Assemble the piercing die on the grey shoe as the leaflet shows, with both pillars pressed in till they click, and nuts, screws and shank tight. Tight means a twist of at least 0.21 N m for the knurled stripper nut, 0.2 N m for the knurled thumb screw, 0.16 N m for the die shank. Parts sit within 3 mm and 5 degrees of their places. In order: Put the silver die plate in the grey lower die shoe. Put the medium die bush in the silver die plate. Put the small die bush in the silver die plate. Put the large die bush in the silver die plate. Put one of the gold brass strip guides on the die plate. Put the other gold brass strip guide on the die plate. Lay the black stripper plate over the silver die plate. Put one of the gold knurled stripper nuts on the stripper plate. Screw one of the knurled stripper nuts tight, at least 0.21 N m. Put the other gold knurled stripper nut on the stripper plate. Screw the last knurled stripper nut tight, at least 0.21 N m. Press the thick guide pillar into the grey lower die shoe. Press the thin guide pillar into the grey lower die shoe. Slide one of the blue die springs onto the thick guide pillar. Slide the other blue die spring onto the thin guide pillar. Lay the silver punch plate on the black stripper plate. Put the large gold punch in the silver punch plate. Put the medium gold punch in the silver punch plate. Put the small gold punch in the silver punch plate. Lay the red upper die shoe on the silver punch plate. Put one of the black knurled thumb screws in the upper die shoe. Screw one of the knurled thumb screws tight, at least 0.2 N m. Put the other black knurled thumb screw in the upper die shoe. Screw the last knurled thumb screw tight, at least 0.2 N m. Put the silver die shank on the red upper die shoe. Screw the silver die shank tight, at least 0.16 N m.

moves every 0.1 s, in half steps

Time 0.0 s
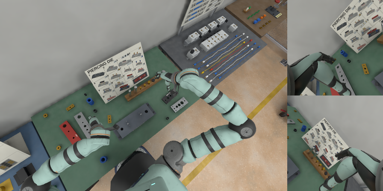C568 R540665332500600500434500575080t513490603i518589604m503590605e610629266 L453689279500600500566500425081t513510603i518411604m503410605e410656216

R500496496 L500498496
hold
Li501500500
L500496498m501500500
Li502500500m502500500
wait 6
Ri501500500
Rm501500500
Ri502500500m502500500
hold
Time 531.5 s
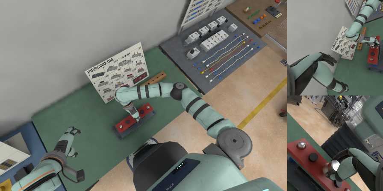C568 R503707295500600500559500419026t513519605i520558605m505557605e557649313 L447638254500600500510500401066t512500604i520421605m505421605e425604162

R502496498
hold
hold
R504498500
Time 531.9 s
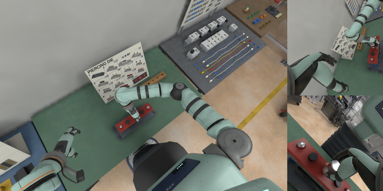C568 R503708295500600500559500419026t513519605i520558605m505557605e557649313 L446638254500600500510500401066t512500604i520421605m505421605e425604161

hold
hold
hold
R504498500
R504502500
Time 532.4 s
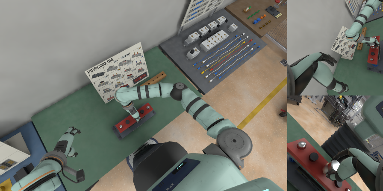C568 R503708295500600500559500419026t513519605i520558605m505557605e557649313 L447638254500600500510500401066t512500604i520421605m505421605e425604161

R504504500
R504504498
hold
R504498500
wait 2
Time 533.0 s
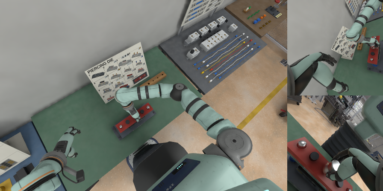C568 R503709295500600500559500419026t513519605i520558605m505557605e557650312 L447638254500600500510500401066t512500604i520421605m505421605e425604161

R504498500500534500500t500510498i499495499m500496499
R504498500500570500500t500509498i499496499
R504498500500582500500t501508498m499497499
R504498500500582500500t502507498i500497499
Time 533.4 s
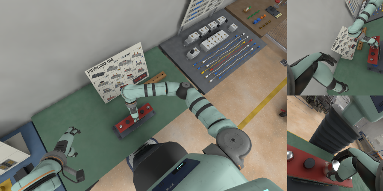C568 R503709295501600500514500401026t512519604i520558605m505558605e566652315 L447638254500600500510500401066t512500604i520421605m505421605e425604162

R504498500500582500500
R504500500500584502500t502505499i500498500m500498499
R504500498500584502500t501502500i499499500m500499500
R504498498500570502500t500499500i499500500m500501500e558502507
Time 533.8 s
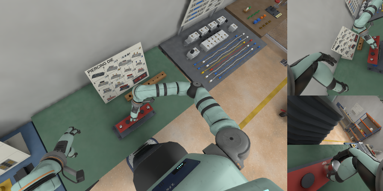C568 R503709295501600501454501411027t512518604i520558606m505558605e581655318 L447638254500600500510500401066t512500604i520421605m505421605e425604161

R504498500498506502500t500499500i500501500m500501500
R504498500498438500500t500498500i500502500m500502500
R500498498500408500500t500497500i500503500m500502500
R498498500500400500500t500496500i500504500m500503500
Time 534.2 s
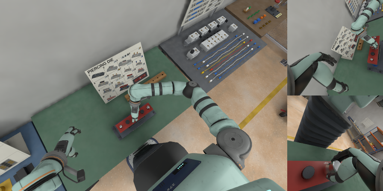C568 R503710295500600500496500400032t511516604i520561606m505561605e575654317 L447638254500600500510500401066t512500604i520421605m505421605e425604162

R500496498500400500500i500504500m500504500
R502494498502400500500t501498500m501503500
R504496498502400500500t501500500
R504496498502400500500
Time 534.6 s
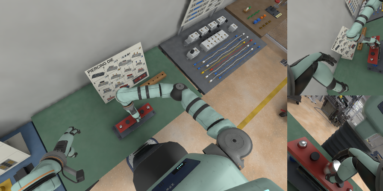C568 R503710295499600499566500425037t512514604i520564606m505564605e558650312 L446638254500600500510500401066t512500604i520421605m505421605e425604161

R502496498502400500500
R502496500502400500500
R502496500502400500500e464474486
R502498500502400500500t500503500i500496500m500497500e470466492
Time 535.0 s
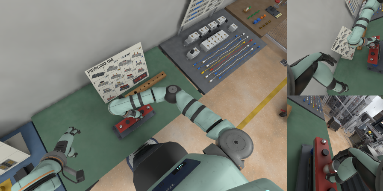C568 R503710295499600499600501491037t512515604i520564606m506564605e548646308 L446638254500600500510500401066t512500604i520421605m505421605e425604162

R504496500502400500500t500505500i500494500m500495500e480470498
R504496498502408500500i500494500m500495500e492478502
R504496498502444500500t500504500i500494500m500495500
R504496500502480500500t500499500m500495500
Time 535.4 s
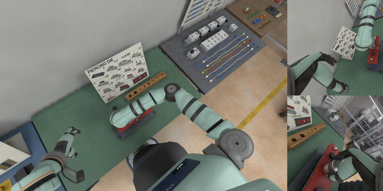C568 R503709295500600500590500544028t513518604i520558606m506559606e546641308 L447638254500600500510500401066t512500604i520421605m505421605e425604162

Ri500499500m500497500
Rt500504499i499497499m500499499
R502498500500508500500t500508499i499497499m500499499
R502498498500542500500
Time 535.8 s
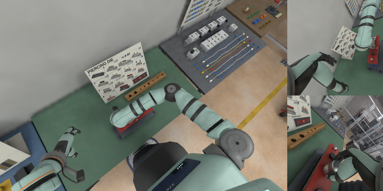C568 R503709295500600501592500539027t512518604i520557606m506558605e546641308 L447638254500600500510500401066t512500604i520421605m505421605e425604162

R502498498500580500500i500497499m500498499
R502498500498596500500t502506499i500496499
R504496500498600502500m500497499
R504496500500600502500
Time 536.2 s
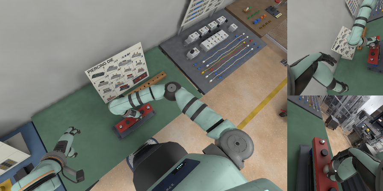C568 R503709295500600500595500467026t512519604i521558605m506558605e546639309 L446638254500600500510500401066t512500604i520421605m505421605e425604162

R504496500500600500500
R504496500500598500500
R504498500500598502500
R504498500498600502500
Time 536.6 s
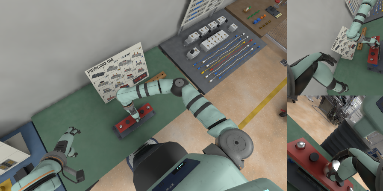C568 R503710295500600501547501412026t512519604i521558605m506558605e555640315 L447638254500600500510500401066t512500604i520421605m505421605e425604161

R504496500498600502500
R504496500500600502500e580500531
R504498500500598502500t501504499i499497499m500498499
R504498500500598502500t500501500i500499500m500499500
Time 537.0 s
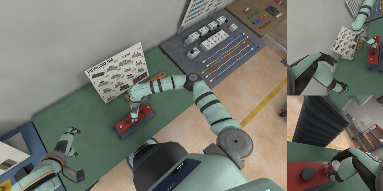C568 R503710295501600501473501404026t512519604i521558605m506559605e572640321 L447638254500600500510500401066t512500604i520421605m505421605e425604161

R504496500498586502500t500499500i500501500m500501500e564486517
R504496500498516502500t500498500i500501500m500501500
R504498500500440502500t500498500i500502500m500502500
R502498500500406502500t500497500i500502500m500502500
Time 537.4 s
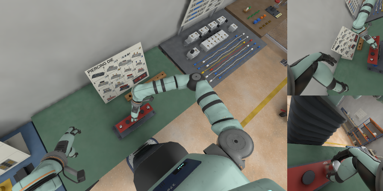C568 R504710295500600500478500402031t512517604i521560606m506561605e575640322 L447638254500600500510500401066t512500604i520421605m505421605e425604161

R500498498500400500500t500497500i500503500m500503500e418504475
R500498498502400500500
R502496498502400500500i500504500
R504496498502400498500t501500500i499502500
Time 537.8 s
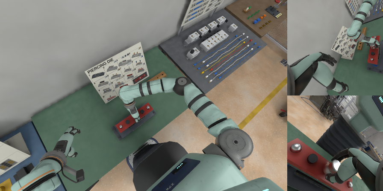C568 R503710295499600499551500414036t512515604i521564606m506564605e559641316 L446638254500600500510500401066t512500604i520421605m505421605e425604161

R504496498502400498500t501500500e430490463
R504498498502398500500
R504498500502398500500
R504496500504400500500
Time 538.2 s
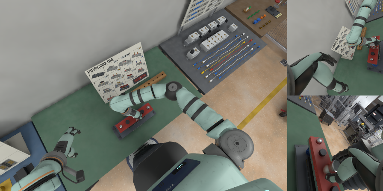C568 R503709295500600499596500473036t513515604i520564606m506564605e547640310 L446638254500600500510500401066t512500604i520421605m505421605e425604162

R504498500504400500500t500503501i500496500m500497500
R504498500502400500500t500505501i500494500m500495500
R504498498502406500500t500505500i500494500m500495500
R502498498502442500500t500506500i500494500m500495500
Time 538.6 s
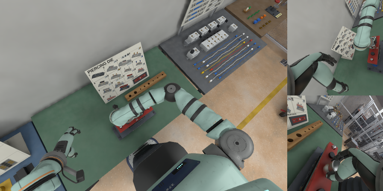C568 R503710295500600500591500541028t513518605i520559606m506559605e546641308 L447638254500600500510500401066t512500604i520421605m505421605e425604162

Rt500501500i500494500m500495500
Rt500502499i500498499m500499499
Rt500506499i499496499m500498499
R502496500500506500500t500508498
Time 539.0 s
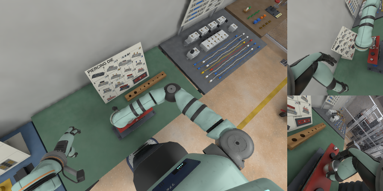C568 R503710295500600500590500543027t513518605i520558606m506558605e546641308 L447638254500600500510500401066t512500604i520421605m505421605e425604162

R502496500500542500500m500497499
R504498500500580500500
R504498500500596502500
R504496500500598502500
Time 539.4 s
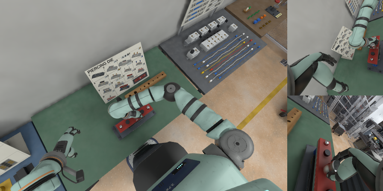C568 R503710295500600501599500486026t512519604i520558606m506558605e545639308 L446638254500600500510500401066t512500604i520421605m505421605e425604162

R504496500500598500500
R502496500500600500500
R502496498498600502500
R504496500498600502500
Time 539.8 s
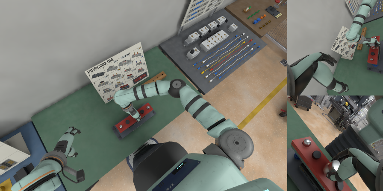C568 R503710295500600501562500422026t512519604i520558606m506559605e552640313 L447638254500600500510500401066t512500604i520421605m505421605e425604162

R504496500500598502500
R504496500500598502500t503506499e574500535
R504498500498600502500
R504498500498600502500t502505499
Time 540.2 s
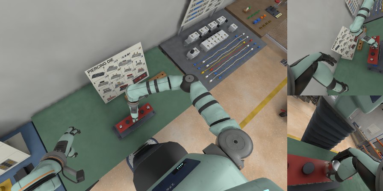C568 R503710295500600501491501400026t513519604i520558606m506558605e568640320 L447638254500600500510500401066t512500604i520421605m505421605e425604161

R504496500500600502500t500502500i500499500m500499500
R504496500500586502500t499500500i500501500m500501500
R504496500498514502500t499499500i500501500m500502500e512498502
R504498500500440502500t500498500i500502500m500502500
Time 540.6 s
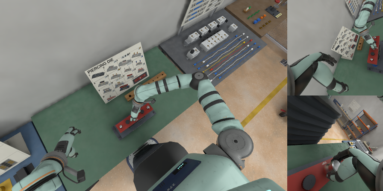C568 R503709295500600500461500408029t512518604i520560606m506561606e579639323 L447637254500600500510500401066t512500604i520421605m505421605e425604161

R500498498500406500500t500497500i500502500m500502500
R500498498500400500500t500496500i500504500m500503500
R502498498500400500500e414496471
R504498498502400500500i500503500
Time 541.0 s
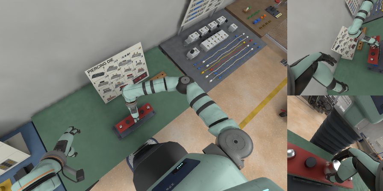C568 R503710295499600499533500406036t512515604i520564606m506564606e563641318 L446638254500600500510500401066t512500604i520421605m505421605e425604162

R504496498502398500500i500501499
R504496498502398500500
R504498498504400500500
R502496500504400500500t501500500
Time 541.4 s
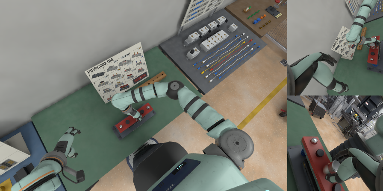C568 R503710295499600499589501455037t512514604i520564605m506564606e549640311 L447638254500600500510500401066t512500604i520421605m505421605e425604161

R502496500504400498500
R504498500502400498500t501503500i500497500m500496500
R504498500502400500500t500505500i500495500m500494500
R504498500502406500500
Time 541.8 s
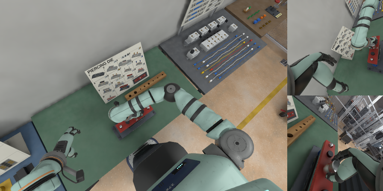C568 R503710295500600500596500528030t513517604i520561605m506560606e545641308 L446638254500600500510500401066t512500604i520421605m505421605e425604162

R504498498502442500500t500504500i500495500m500494500
R502498498502480500500t500499500i500495500m500494500
Ri500495500m500499499
Rt499504500i499500500m500498499
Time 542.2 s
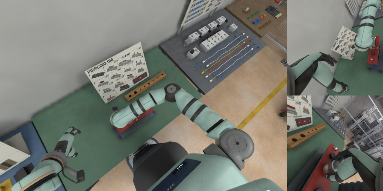C568 R503710295500600500590500544028t513516605i521557606m506558606e546642308 L447638254500600500510500401066t512500604i520421605m505421605e425604162

R502498500500508502500t500508498i499499499m499497498
R502498500500542502500t500508499
R502496500500580500500i500497500m500495499
R502496500500596500500i500497500
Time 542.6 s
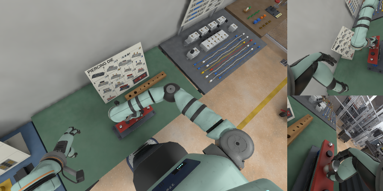C568 R503710295500600501600500505026t512519604i520558605m505558606e545640308 L446638254500600500510500401066t512500604i520421605m505421605e425604162

R504496500500600502500t502506499
R504496500498600502500
R504498500498600502500
R504498500500600500500
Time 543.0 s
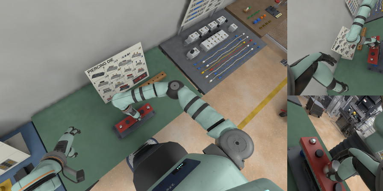C568 R503710295500600501576501435026t512519605i520558606m506558606e549640311 L447638254500600500510500401066t512500604i520421605m505421605e425604162

R504496500500600500500
R504498500498600502500e566504535
R504498502498600502500
R504496502500602502500
